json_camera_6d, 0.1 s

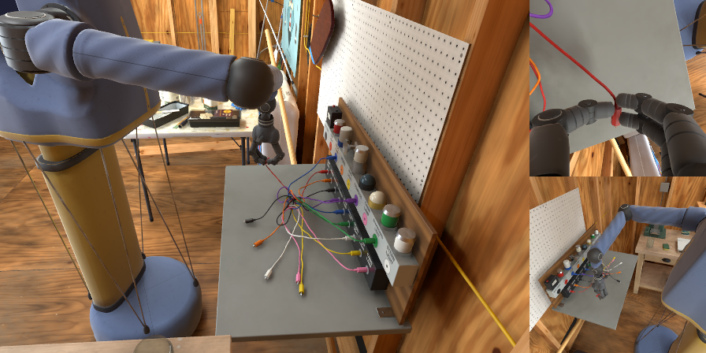R 5 -58 1427, 0 80 59, -91 -24 34, 3, tips 0 -16 159, 15 7 160, -15 13 160. Base. Camera 837, 1 -84 -54
{"arm": {"position": [0.005, -0.058, 1.427], "rotation": [-0.414, 0.543, -0.731, -0.910, -0.243, 0.335], "gripper": 0.003, "thumb": [0.000, -0.016, 0.159], "index": [0.015, 0.007, 0.160], "middle": [-0.015, 0.013, 0.160]}, "base": [0.000, 0.000, 0.000]}

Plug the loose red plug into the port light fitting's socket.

{"arm": {"position": [0.043, -0.103, 1.434], "rotation": [-0.581, 0.488, -0.652, -0.814, -0.334, 0.475], "gripper": 0.000, "thumb": [0.000, 0.004, 0.146], "index": [0.015, -0.009, 0.150], "middle": [-0.015, -0.004, 0.151]}, "base": [0.000, 0.000, 0.000]}
